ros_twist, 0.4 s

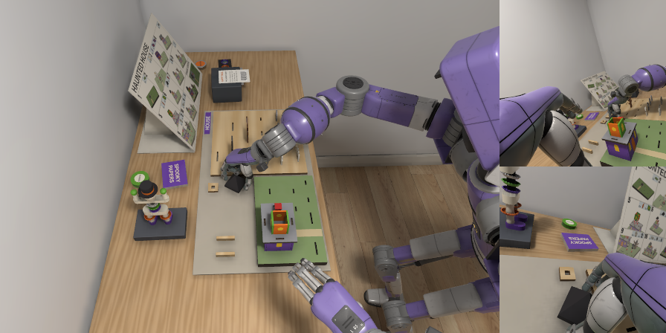R 696 -140 26, 10 18 -98, 89 -46 0, 37, tips 15 11 124, 15 83 126, 6 44 74, -10 41 66. L 498 248 230, 12 -56 -82, -70 53 -47, 96, tips 15 12 123, 21 -106 124, 4 -106 125, -13 -107 122. Base. Camera 629 485 887, 2 -62 -78, -100 -4 0

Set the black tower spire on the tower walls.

right_twist: {linear: {x: 0.000, y: 0.000, z: 0.000}, angular: {x: 0.00, y: 0.00, z: 0.00}}
right_gripper: {position: 0.015}
right_thumb: {thumb_x: 0.001, thumb_y: 0.017, thumb_z: -0.002}
right_index: {index_x: 0.001, index_y: -0.022, index_z: -0.002}
right_middle: {middle_x: 0.000, middle_y: 0.000, middle_z: -0.004}
right_ring: {ring_x: 0.000, ring_y: 0.000, ring_z: -0.005}
left_twist: {linear: {x: 0.000, y: 0.000, z: 0.000}, angular: {x: 0.00, y: 0.00, z: 0.00}}
left_gripper: {position: 0.096}
left_thumb: {thumb_x: 0.000, thumb_y: 0.000, thumb_z: 0.000}
left_index: {index_x: 0.000, index_y: 0.000, index_z: 0.000}
left_middle: {middle_x: 0.000, middle_y: 0.000, middle_z: 0.000}
left_ring: {ring_x: 0.000, ring_y: 0.000, ring_z: 0.000}
cmd_vel: {linear: {x: 0.000, y: 0.000}, angular: {z: 0.000}}
